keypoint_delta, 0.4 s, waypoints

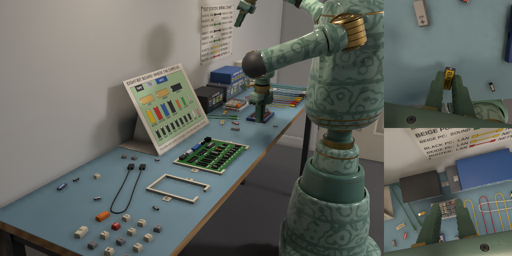R 231 158 1954, -37 91 21, 48 -1 88, 22. L 291 516 1530, -1 100 1, 72 0 70, 14. Base. Camera 574, 0 34 94, 100 0 0

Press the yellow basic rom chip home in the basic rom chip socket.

R500500500502500503498500495 L409480379488500489511499505 B500500500
